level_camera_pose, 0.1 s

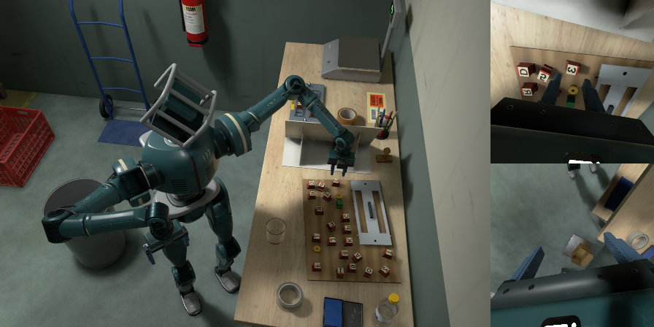R -276 1214 666, 0 100 0, 85 0 52, 110. L 373 1461 1180, 0 100 0, 99 0 -17, 39. Base. Camera 1560, -2 76 65, 100 3 0
R431804416500600500585500552110 L593865545500600500599500483039 B500500500

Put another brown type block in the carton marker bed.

L593866545500600500599500483039
